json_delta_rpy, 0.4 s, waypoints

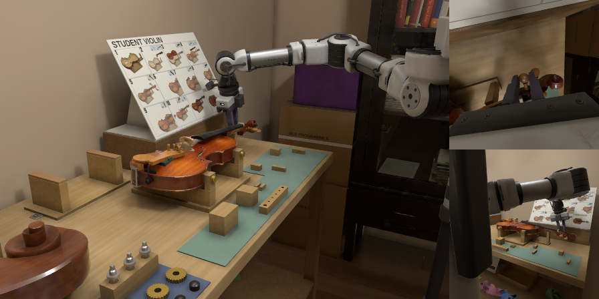R 807 -223 85, -4 -25 -97, -13 -96 25, 20. Base. Camera 362 1058 464, 33 -89 -33, -94 -35 0

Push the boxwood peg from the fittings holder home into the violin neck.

{"arm": {"position": {"x": -0.3, "y": -0.4, "z": 1.1}, "rotation": {"roll": 7.2, "pitch": -1.3, "yaw": -0.1}, "grip": 0.16}, "base": {"forward": 0.0, "left": -0.1, "turn_left": 0.0}}
